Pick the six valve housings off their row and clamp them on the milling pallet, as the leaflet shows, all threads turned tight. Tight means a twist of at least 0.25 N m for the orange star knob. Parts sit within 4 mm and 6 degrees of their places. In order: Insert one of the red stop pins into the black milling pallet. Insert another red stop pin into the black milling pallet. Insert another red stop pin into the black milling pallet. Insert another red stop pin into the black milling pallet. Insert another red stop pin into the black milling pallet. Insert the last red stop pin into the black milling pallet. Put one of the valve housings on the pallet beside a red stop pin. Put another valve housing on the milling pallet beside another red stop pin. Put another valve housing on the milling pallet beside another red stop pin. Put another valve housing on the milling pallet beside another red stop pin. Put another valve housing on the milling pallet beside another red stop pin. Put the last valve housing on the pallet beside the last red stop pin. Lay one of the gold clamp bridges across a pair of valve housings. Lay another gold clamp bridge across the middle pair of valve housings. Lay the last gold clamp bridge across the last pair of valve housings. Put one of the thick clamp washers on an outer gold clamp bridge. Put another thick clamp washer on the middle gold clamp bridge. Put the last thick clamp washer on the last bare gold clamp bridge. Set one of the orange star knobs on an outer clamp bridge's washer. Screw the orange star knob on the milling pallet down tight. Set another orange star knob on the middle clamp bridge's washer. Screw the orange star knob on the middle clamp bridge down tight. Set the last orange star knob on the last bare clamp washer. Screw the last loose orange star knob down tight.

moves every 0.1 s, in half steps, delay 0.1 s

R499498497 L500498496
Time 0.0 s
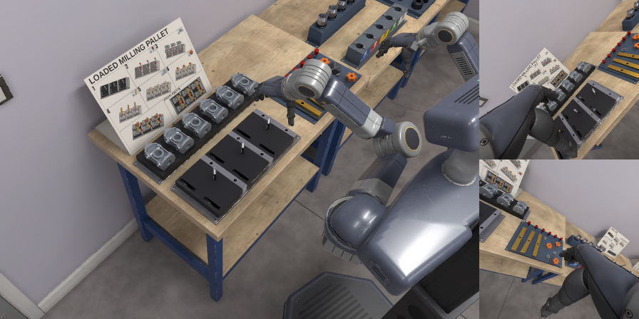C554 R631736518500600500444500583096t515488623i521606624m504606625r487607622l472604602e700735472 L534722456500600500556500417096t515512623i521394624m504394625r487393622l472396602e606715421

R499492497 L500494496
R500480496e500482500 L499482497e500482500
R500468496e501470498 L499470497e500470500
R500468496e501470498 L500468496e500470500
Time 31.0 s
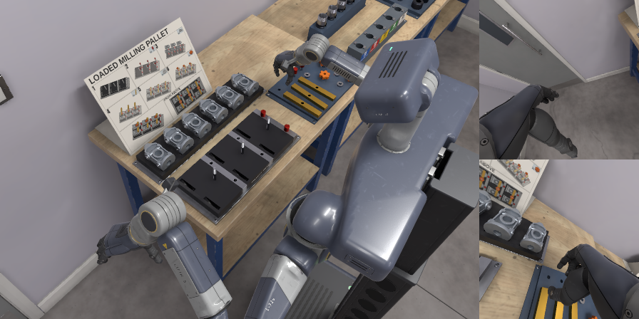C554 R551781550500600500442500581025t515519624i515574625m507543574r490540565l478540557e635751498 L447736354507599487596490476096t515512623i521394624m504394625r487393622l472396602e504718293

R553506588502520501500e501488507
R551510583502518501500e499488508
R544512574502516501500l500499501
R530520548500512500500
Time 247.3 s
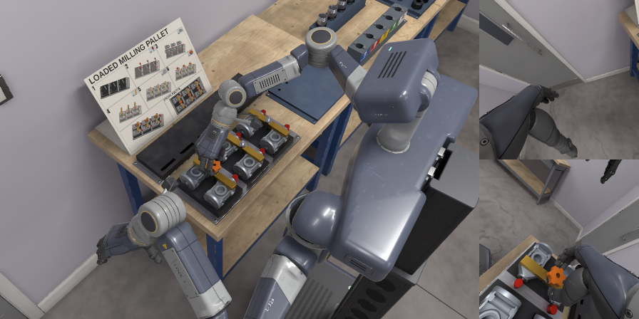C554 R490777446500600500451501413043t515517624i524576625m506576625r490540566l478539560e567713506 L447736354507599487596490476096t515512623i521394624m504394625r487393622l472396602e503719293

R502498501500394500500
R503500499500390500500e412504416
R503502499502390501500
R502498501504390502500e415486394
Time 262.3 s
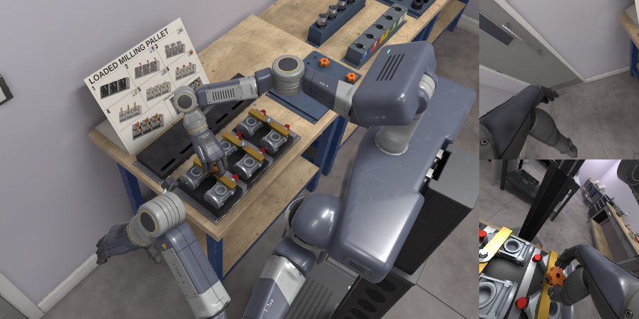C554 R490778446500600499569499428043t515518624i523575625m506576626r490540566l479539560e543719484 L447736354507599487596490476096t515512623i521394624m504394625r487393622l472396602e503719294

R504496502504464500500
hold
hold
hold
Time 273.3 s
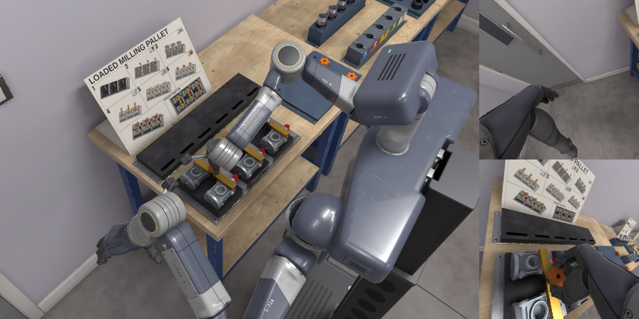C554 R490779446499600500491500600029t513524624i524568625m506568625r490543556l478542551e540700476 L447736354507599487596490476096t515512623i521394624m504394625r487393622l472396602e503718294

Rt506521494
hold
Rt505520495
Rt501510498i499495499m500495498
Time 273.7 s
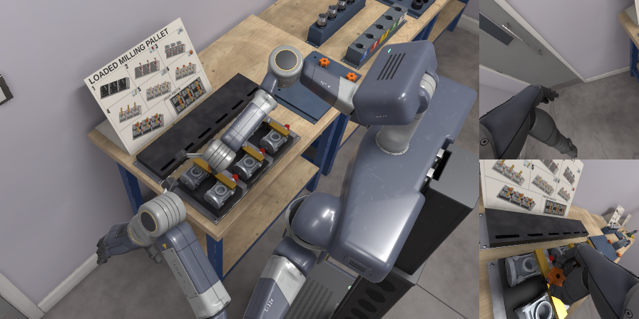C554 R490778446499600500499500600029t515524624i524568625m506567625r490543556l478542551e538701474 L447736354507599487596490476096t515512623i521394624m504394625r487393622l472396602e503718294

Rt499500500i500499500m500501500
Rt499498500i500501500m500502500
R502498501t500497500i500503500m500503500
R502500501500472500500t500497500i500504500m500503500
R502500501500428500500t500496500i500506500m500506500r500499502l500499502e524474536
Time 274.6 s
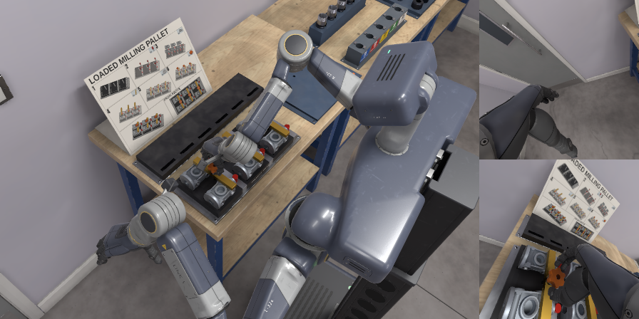C554 R489778446500600500438500578043t515518624i524576626m506576625r490540560l478540554e546695485 L447736354507599487596490476096t515512623i521394624m504394625r487393622l472396602e503718294

R503498499500394500500r500500502l500500502e570482565
R503500499498402499500
R504500500498412499500r500500502l500500502e546478529
R502498501497432501500r500500502e527466507
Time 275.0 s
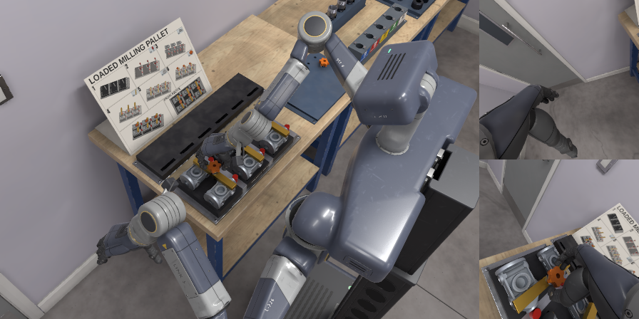C554 R490779446501600501401501510043t515517624i524576626m506576625r490540563l478540558e560691498 L447736354507599487596490475096t515512623i521394624m504394625r487393622l472396602e503719294

R499496502497448501500r500500502l501500501
R499498502500454500500l501499501
R501498503499454502500e522546534
R502498501499450502500
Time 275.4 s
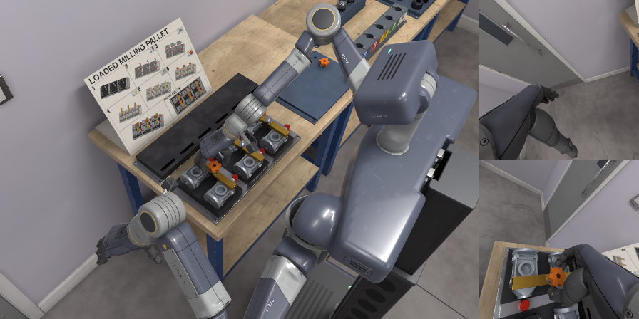C554 R490778446501600501406501466043t515517624i524576626m506576625r490540566l479539559e564686499 L447736354507599487596490476096t515512623i521394624m504394625r487393622l472396602e503718293

R503500503500446500500
R504500502500444500500
R503498499500442500500
R503498499500432500500
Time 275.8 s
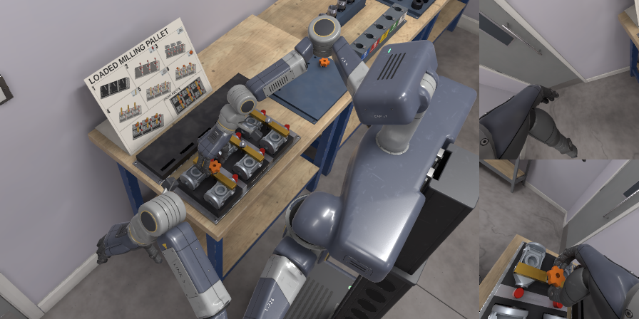C554 R490778446500600500426500433043t515517624i524576626m506576625r490540566l479539560e569704507 L447736354507599487596490475096t515512623i521394624m504394625r487393622l472396602e503718294

R503500499500418500500e466562479
R502500501500408500500
R502500501500398500500e428522445
R504500500500392500500
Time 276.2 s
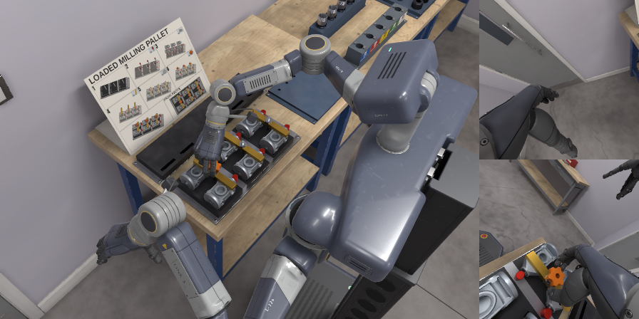C554 R490778446500600500475500403043t515517624i524576626m506576625r490540566l479539560e562718503 L447736354507599487596490476096t515512623i521394624m504394625r487393622l472396602e504718293

R503496499502390501500e412500412
R502498501502390501500
R504500502502388501500e423488390
R504498500503402499500
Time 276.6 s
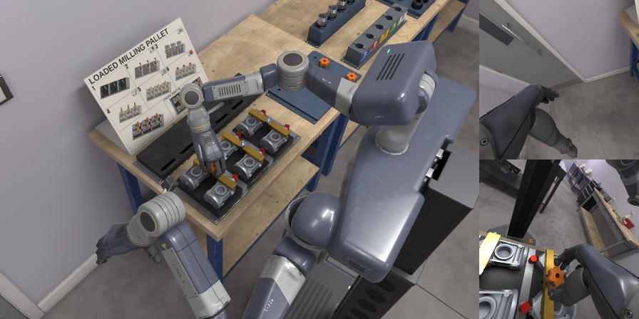C554 R489778446500600499554499416043t515517624i524576626m506576625r490540566l479539560e545719486 L447736354507599487596490476096t515512623i521394624m504394625r487393622l472396602e503718294

R502496501504444500500
hold
hold
R503498503502500501500
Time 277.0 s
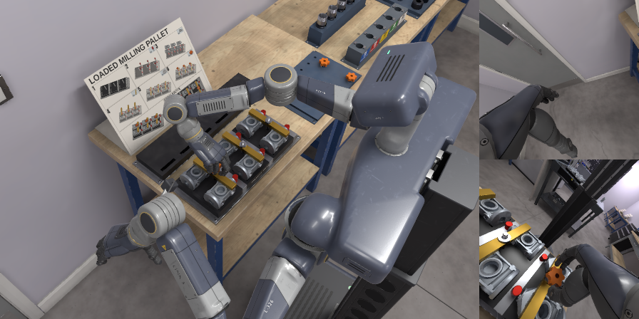C554 R490778446500600500586499448043t515517624i524576626m506576625r490540566l479539560e537718473 L447736354507599487596490476096t515512623i521394624m504394625r487393622l472396602e503719294

hold
Rt500505501i500495500m500495500
hold
Rt500505500i500494500m500495500
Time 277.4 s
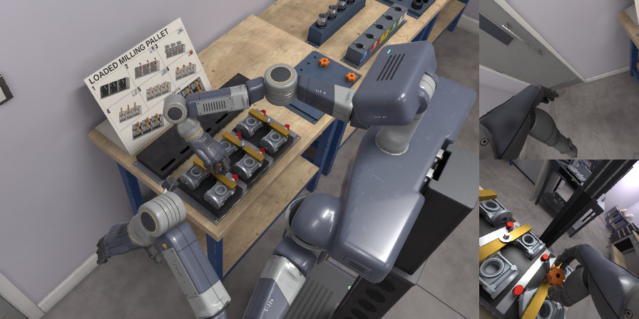C554 R490778446500600500586500448041t515518624i524575626m506574625r490540566l479539560e537717473 L447736354507599487596490475096t515512623i521394624m504394625r487393622l472396602e503719294

Rt500505500i500494500m500495500
Rt500505500i500499500m500495500
Rt500502499i500498499m500499499
R504500502500514500500t501510497i499494498m500496498r500500499l500500498
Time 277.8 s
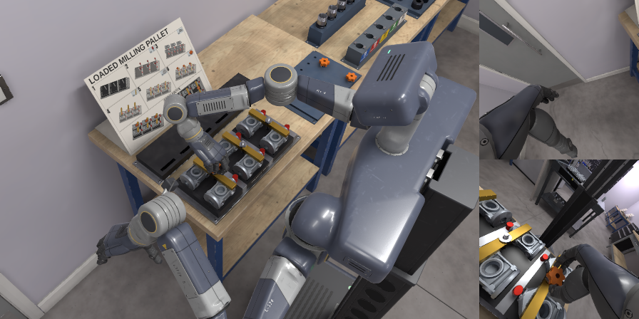C554 R490778446500600500586500448032t515523625i524570626m506569626r490540566l479539560e537717473 L447736354507599487596490476096t515512623i521394624m504394625r487393622l472396602e503719294

R504500502499554502500t501516496i499491498m500493497r500500497e524502550
R504500502499592502500l501500497
R504500502499608502500t502516496i499491498m499492497r500500497e568512599
R504498502499612502500t503518495i498490497m499491497r500500497l501501497
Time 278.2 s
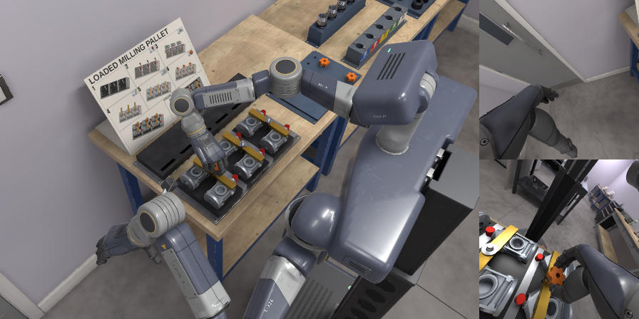C554 R490778446500600501561501421029t514525624i524569625m507569625r490540563l479539558e543718483 L447736354507599487596490476096t515512623i521394624m504394625r487393622l472396602e503718294

R504498502500612500500t503520495i498489498m500490497r500500497e585500587
R502498501499612502500m500490497r500500497l500500498
R502498501499610502500r500500497l500500498e577470559
R503498499499602502500t503520494i498489497l500500498e553436538 Le497500501
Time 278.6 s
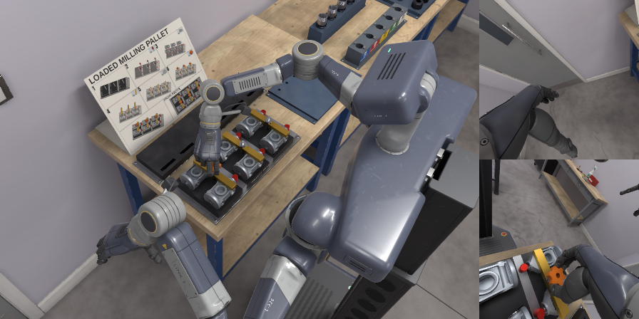C554 R490778446500600501482502402029t515525624i524569626m506569625r491540560l479540555e561718502 L447736354507599487596490476096t515512623i521394624m504394625r487393622l472396602e503718293

R503500499499582502500e530422517
R502500501499566502500r499501498l500501498e508416497
R502500501499558502500
R503500499499554502500
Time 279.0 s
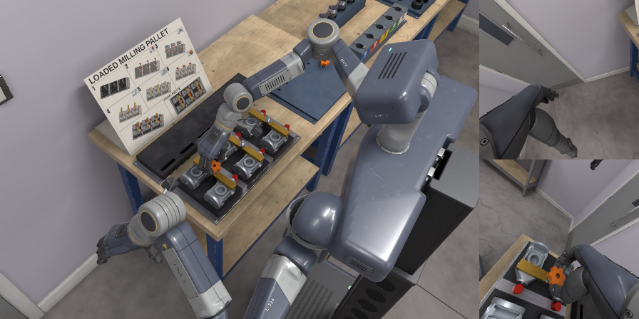C554 R490778446500600501426501432029t515525624i524569625m506568625r490540557l479540552e568702506 L447736354507599487596490476096t515512623i521394624m504394625r487393622l472396602e503718293

R502500501500550500500r500502499l500501499
R503500499498548499500e477436457
R504500500498546499500e485478478
R504500500500544500500e491514500
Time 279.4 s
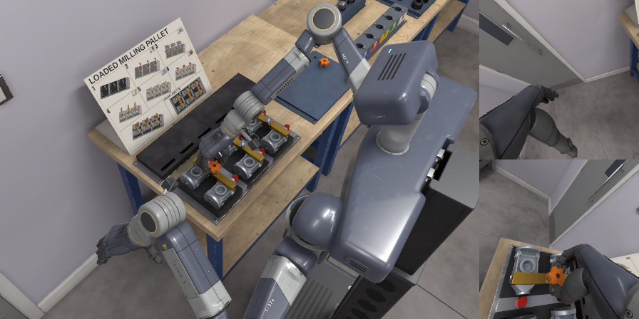C554 R490779446500600501407500464029t515525624i524569625m506568625r490542556l478541551e564685498 L447736354507599487596490476096t515512623i521394624m504394625r487393622l472396602e503718294

R502500501500552500500
R502498501500570500500
R502498501499586502500e454520469
R500500500499598502500
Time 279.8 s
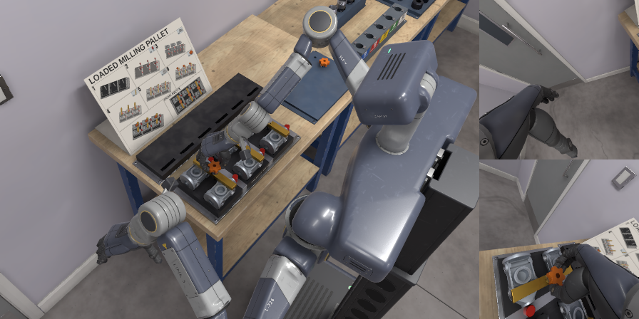C554 R490778446501600500400501505029t515525624i524569625m506568625r490542556l478542551e561688497 L447736354507599487596490476096t515512623i521394624m504394625r487393622l472396602e503718294

R500498500500606500500e430520435
R502498501500612500500
R502498501500612500500e435532424
R502498501500612500500
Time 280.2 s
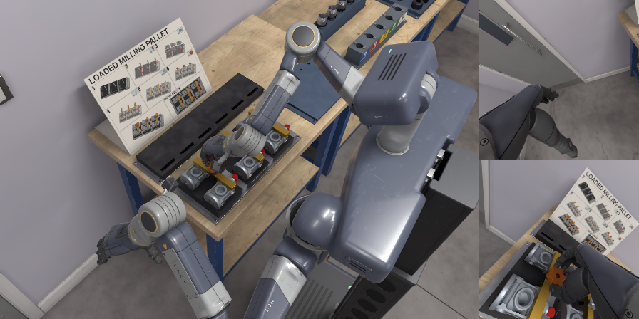C554 R490779446500600500432500573029t514524624i524568625m506568625r490542556l478542551e547693485 L447736354507599487596490476096t515512623i521394624m504394625r487393622l472396602e503718294

R502498501500608500500e454538434
R502498501501574498500
R502498501501530498500
hold
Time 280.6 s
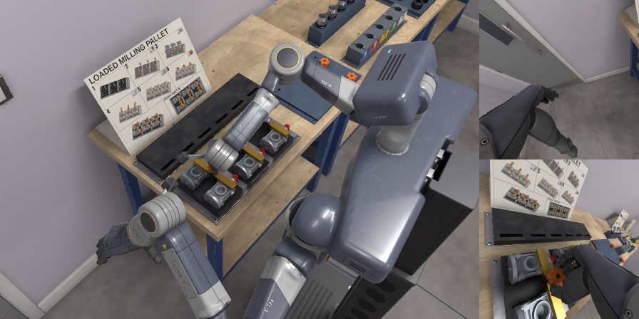C554 R490779446500600501497499600029t514524624i524568625m506568625r490542556l478542551e538700473 L447736354507599487596490476096t515512623i521394624m504394625r487393622l472396602e503718294

hold
Rt504518496i499491498m500493498
Rt501508498i499496499m500497499
Rt500499500i500501500m500501500
R502498501500494500500t500498500i500502500m500502500
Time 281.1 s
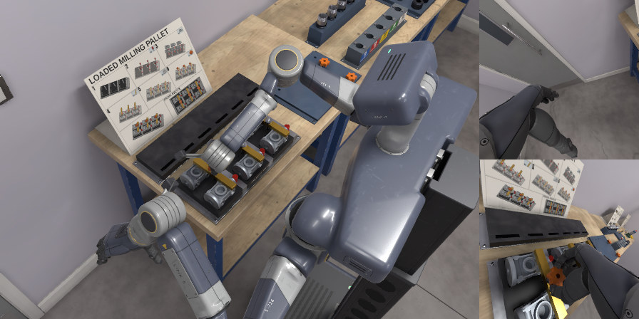C554 R490779446500600501500499600030t514524624i524569625m506568625r490542556l478542551e538700473 L447736354507599487596490476096t515512623i521394624m504394625r487393622l472396602e503718294

R502498501500460500500t500497500i500503500m500503500
R502500501500420500500t500497500i500504500m500504500e529468543
R504500500498402499500t501495500i500505500m500505500r500500503l500499503
R506498501498398499500t501497500r500499503e549466563
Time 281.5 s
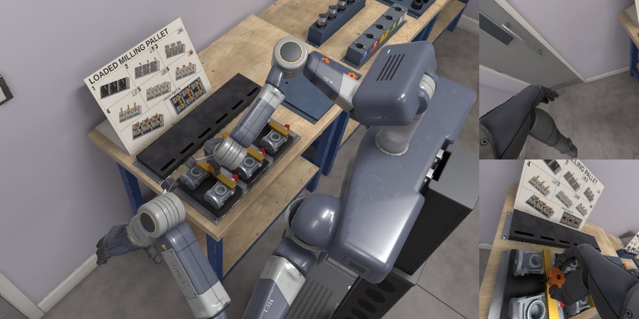C554 R489779446500600501461499592038t514520624i524573625m506573625r490542556l478542551e541697477 L447736354507599487596490476096t515512623i521394624m504394625r487393622l472396602e503718294

R504498500499398502500r500498507l501498506
R504500500500398500500r500500504l500499503e560480563
R504500500498398499500r500500503e567482562
R503498499498402499500r500500502l500500502e561484550
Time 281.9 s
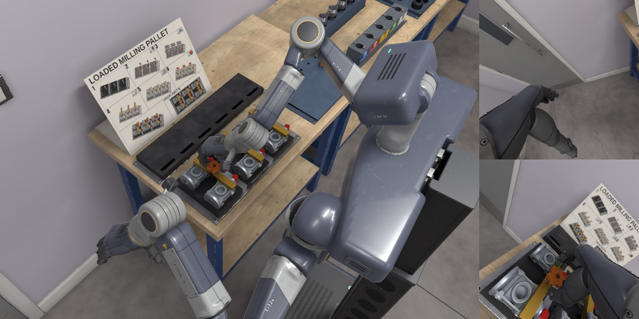C554 R490779446501600501408500539043t515517624i524576625m506576625r490541562l478539556e553690491 L447736354507599487596490476096t515512623i521394624m504394625r487393622l472396602e503718294

R503498499499420502500
R502500501497440501500r500500502e526476511
R502500501498450499500r500500502l501500502
R502498501499452502500
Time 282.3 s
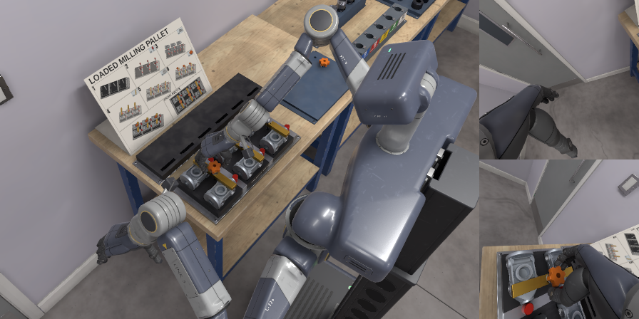C554 R490779446501600501401501484043t515517624i524576625m506576625r490541564l478539558e562686498 L447736354507599487596490476096t515512623i521394624m504394625r487393622l472396602e503718294

R502498501499454502500r500499501e516526522
R502498501500454500500e523568543
R502498501500454500500e525600548
R504500502500454500500e521608537
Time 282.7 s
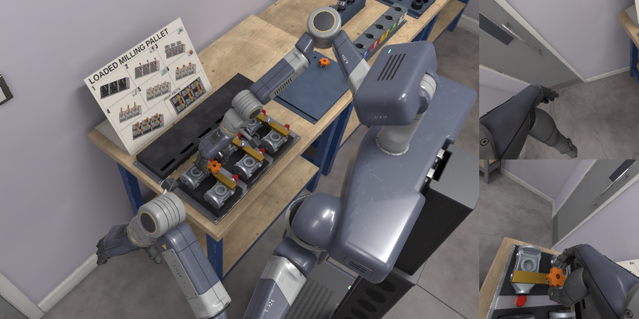C554 R490778446500600501413501451043t515517624i524576625m506576625r490540566l479539559e566691502 L447736354507599487596490476096t515512623i521394624m504394625r487393622l472396602e503718294

R504500502500448500500
R503498499500438500500
R503498499500430500500
R503500499500420500500
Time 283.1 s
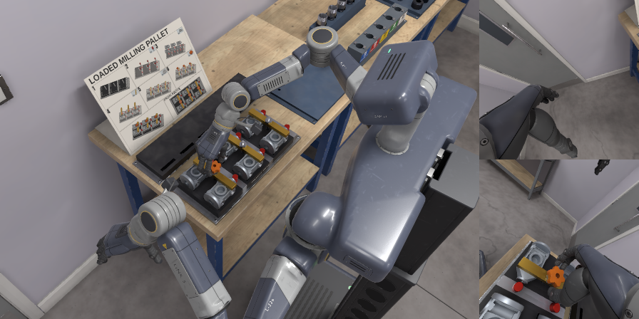C554 R490778446500600501440501420043t515517624i524576625m506576625r490540566l479539559e569712508 L447736354507599487596490476096t515512623i521394624m504394625r487393622l472396602e503718294

R502500501500408500500e444540458
R504500502500400500500
R503500499500398500500e419502430
R503500499502398501500
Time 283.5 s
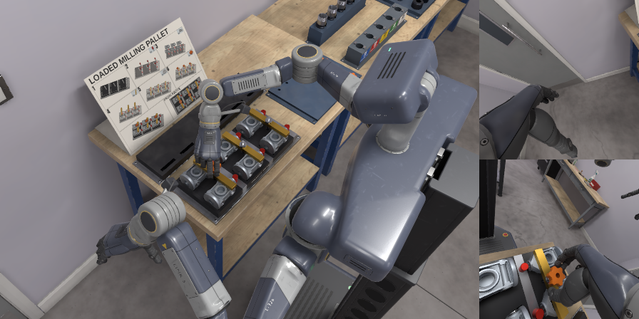C554 R490779446500600500506500400043t515517624i524576625m506576625r490540566l479539559e558721500 L447736354507599487596490476096t515512623i521394624m504394625r487393622l472396602e504718293

R502498501502398501500
R504496502502424501500e442488427
R504496502503466499500
hold
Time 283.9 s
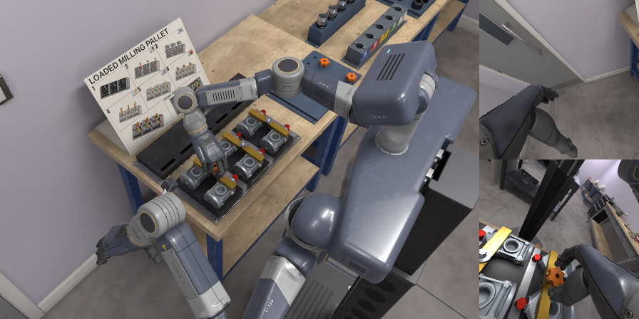C554 R490778446500600499563499422043t515517624i524576625m506576625r490540566l479539559e543720484 L447736354507599487596490476096t515512623i521394624m504394625r487393622l472396602e503718293

hold
hold
hold
R503500499
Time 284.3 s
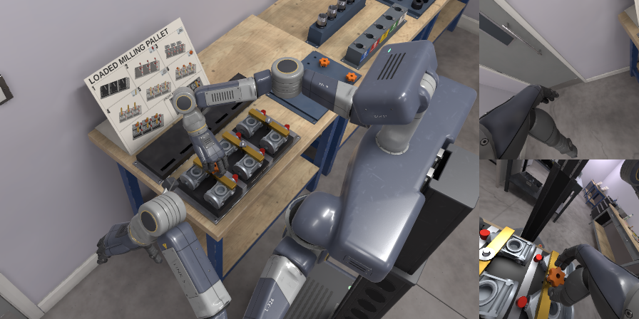C554 R490778446500600500563500423043t515517624i524576625m506576625r490540566l479539559e542719482 L447736354507599487596490475096t515512623i521394624m504394625r487393622l472396602e503718294

R503500499
hold
hold
R504500502499498502500t500505500i500495500m500495500
hold
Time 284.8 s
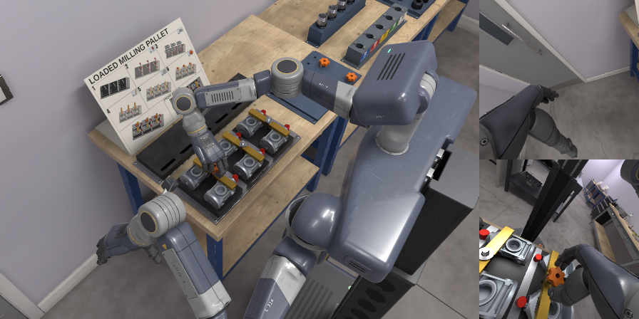C554 R490779446500600500563500423043t515517624i524576625m506576625r490540566l479539559e542719482 L447736354507599487596490476096t515512623i521394624m504394625r487393622l472396602e503718293

R503500499500500500500i500495500m500495500
Rt500504500i500495500m500495500
Ri500495500m500495500
R504498502500506500500t500499500i499500500m501497500
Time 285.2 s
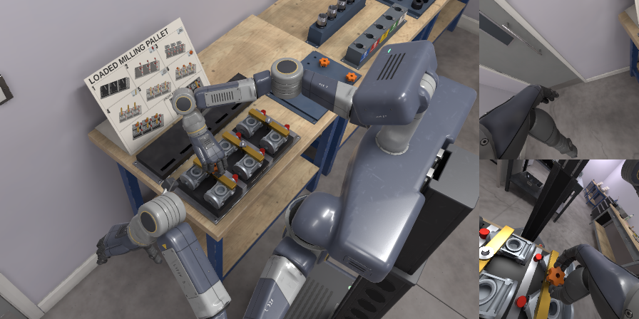C554 R490779446500600500564500423033t515522624i524570626m506570626r490540566l479539559e542720482 L447736354507599487596490476096t515512623i521394624m504394625r487393622l472396602e503718294

R504498502500542500500t501514497i499493498m500493497r500500499l500500499
R503500503501582503500t503530490i498485495m500486494r500500497l500500497e557510575
R503498503499600502500t505541483i497479493m499482491e575506585
R504498502499602502500r500500497l501500497e578498577
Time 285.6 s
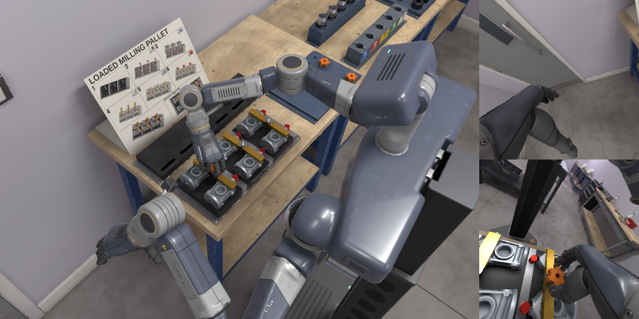C554 R489779446500600501537501407029t514524624i524568625m506567625r490540565l479539558e549721490 L447736354507599487596490476096t515512623i521394624m504394625r487393622l472396602e503718294

R504498502499602502500t506539483i497478492m499481491r500500497
R504498500499602502500r500500497l501501498e570478554
R503498499497592501500m500481492r500500497l500500498
R503498499497584501500e532430521 Le497500503
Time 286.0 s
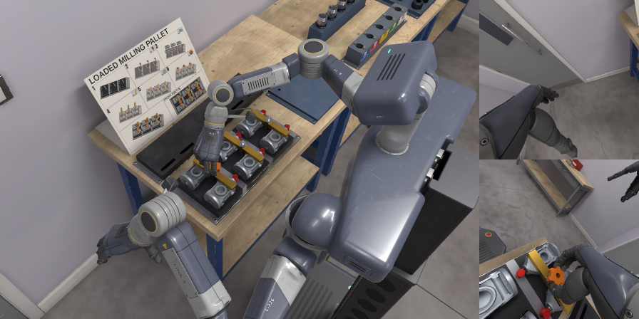C554 R489779446500600501463501407027t514525624i525568625m506567625r490540561l479540555e565719505 L447736354507599487596490475096t515512623i521394624m504394625r487393622l472396602e503718294

R503498499499574502500t507539483i496479493r500501497l500500498
R503498499500562500500
R503498499500554500500e484412476
R503498499500552500500t508539483i497478493r499501499l500501499e482432475
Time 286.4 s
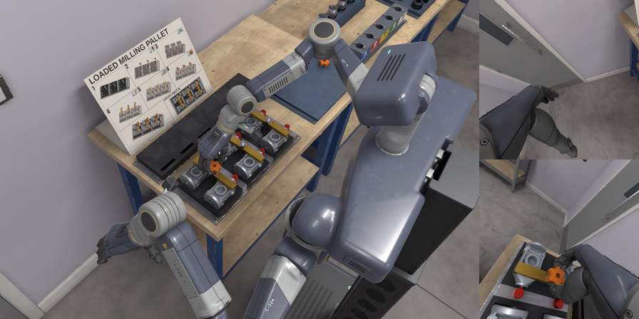C554 R490779446500600501419501441028t513525624i524568625m507567625r491541558l479540553e569703507 L447736354507599487596490475096t515512623i521394624m504394625r487393622l472396602e503719294

R503498497500552500500e486468483
R503498497499554502500
R503498497499556502500r500501499l500501499
R503498497500560500500
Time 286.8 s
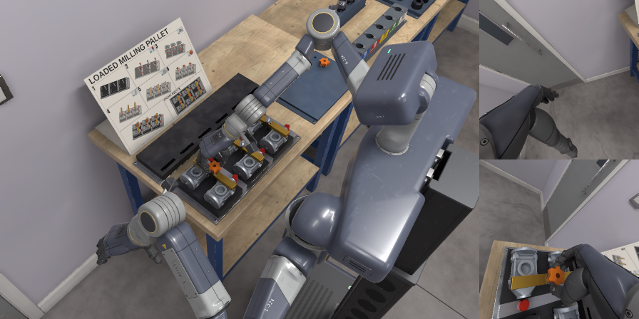C554 R490779446500600501403500476027t514525624i525567625m507567625r490541557l478541552e565693502 L447736354507599487596490476096t515512623i521394624m504394625r487393622l472396602e503718293

R502498496500574500500e457514473
R502498496500590500500
R501498498500600500500e432520445
R501498498500604500500t510540482m498480491r500501500
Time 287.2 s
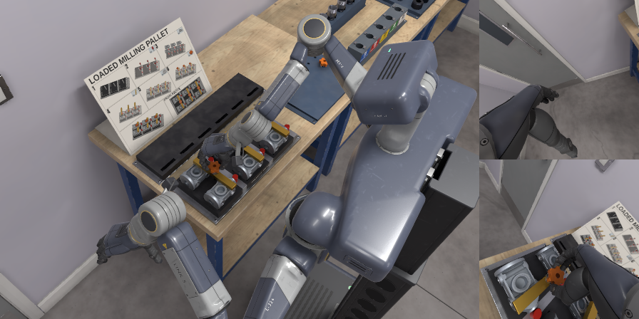C554 R490779446500600500405500530027t513525624i526567625m507567625r490542556l478542551e557696497 L447736354507599487596490476096t515512623i521394624m504394625r487393622l472396602e503718293

R501498498502604501500e432528429
R501498498502604501500e439526425
R500498500500604500500
R502498501501602498500t516540482e461534439
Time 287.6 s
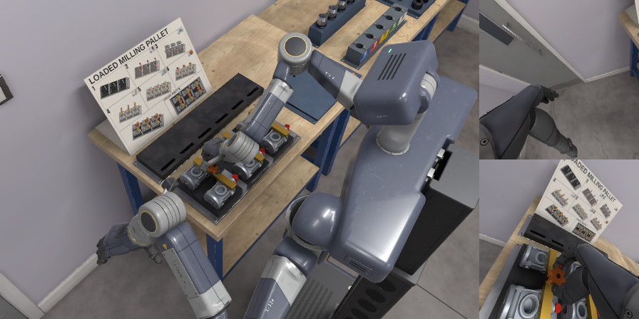C554 R490779446499600500452499588026t509525623i526566625m505567625r490543556l478542551e544700483 L447736354507599487596490476096t515512623i521394624m504394625r487393622l472396602e503718293

R504498500501570498500
R505498498501530498500t521540482
R503498499498510499500i494479492
hold
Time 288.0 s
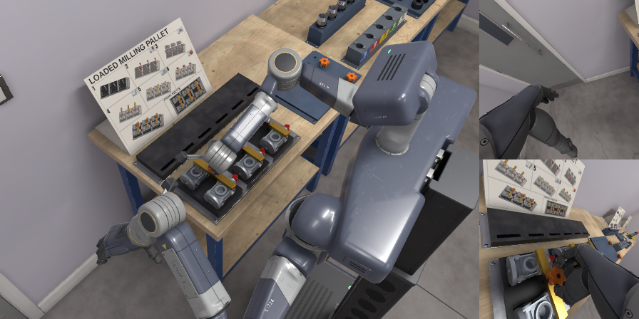C554 R490779446499600501498499600024t506527623i527566625m504567625r490543556l478542551e538705475 L447736354507599487596490476096t515512623i521394624m504394625r487393622l472396602e503718294

Rt523539482i494478491
Re498512499
Re500524504
Rt522539483i497479492m501482492e501538507
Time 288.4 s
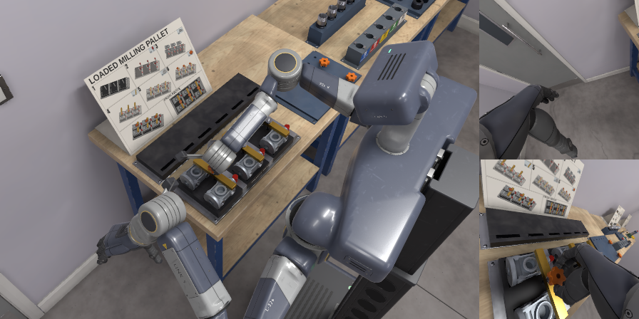C554 R490779446499600501499499600025t506527623i524567625m504566625r490543556l478542551e538706475 L447736354507599487596490476096t515512623i521394624m504394625r487393622l472396602e503718294

Rt512519495i498489497m501491497
Rt499500500i499500500m499500500
Rt500498500i499502500m499501500e498490495
Rt501497500i500503500m500502500
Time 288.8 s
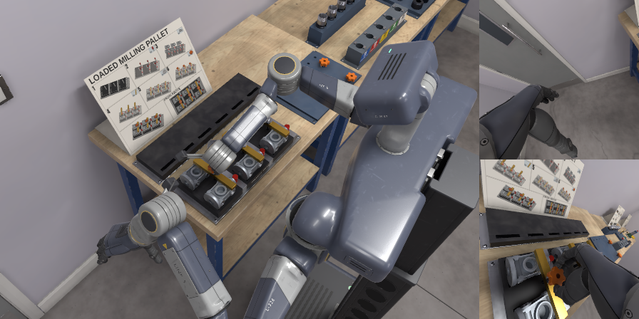C554 R490779446499600501499499600027t505526623i524567626m504567625r490543556l478542551e538711476 L447736354507599487596490476096t515512623i521394624m504394625r487393622l472396602e503718294

Rt502497500i500503500m500503500e498490495
Rt504492500i500508499m501508499r500499502l500499502
R506484502t506487501i500513500m502516499r500497504l500499503
R508464506t506490501i500510500m502513500r500498506l501497504e505474504
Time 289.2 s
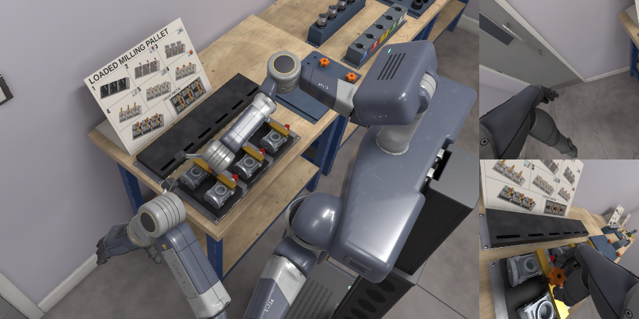C554 R489779446499600500500500600037t507521623i524573625m504572625r490543557l478541551e538708475 L447736354507599487596490476096t515512623i521394624m504394625r487393622l472396602e503718293

R522458525500492500500t505495501m502505500r500499503l501499505e518448523
R545468552501484498500m501499500r500500502e540446554
R564480573499478497500t502500500r500500502l500500503e560460578
R571492583498476499500e576470587
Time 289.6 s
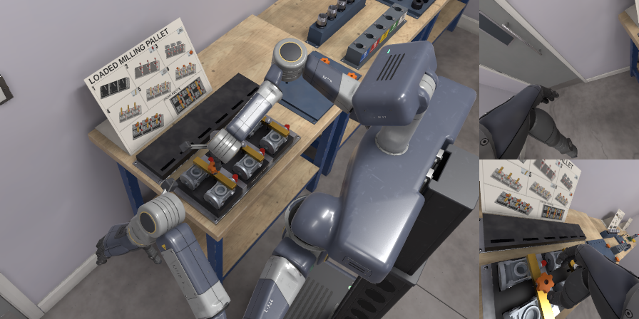C554 R494772451500600501494499600057t514511624i524582625m506584625r490540562l479540557e543699482 L447736354507599487596490476096t515512623i521394624m504394625r487393622l472396602e503718293

R572496586500474500500t501500500r500500502l500500502e586472583
R573498584500474500500r500500502e597480579
R573500584500474500500r500500502e609490575
R573500584500474500500r500500502e620486565
